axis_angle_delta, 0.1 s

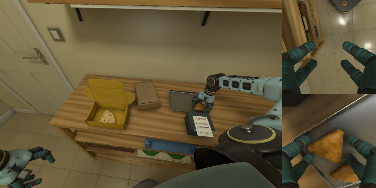R 331 -591 886, 0 0 -100, 91 42 0, 58, tips 18 -37 131, 19 37 131, -19 37 131, -19 -37 131. L 358 237 1006, 0 -16 -99, -71 70 -12, 44, tips 18 30 131, 19 -30 131, -19 -30 131, -19 30 131. Base. Head -28 46. Camera 123 -39 1472, 61 -32 -73, -47 -88 0

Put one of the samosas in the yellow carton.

right position: 0.0 0.0 -0.9; rotation: -0.68 -0.73 0.12 0.1; thumb: 0.0 0.0 0.0; index: 0.0 0.0 -0.1; middle: 0.0 0.0 0.0
left position: 0.0 0.0 0.0; gripper: 4.4; thumb: 0.0 0.0 0.0; index: 0.0 0.0 0.0; middle: 0.0 0.0 0.0; ring: 0.0 0.0 0.0
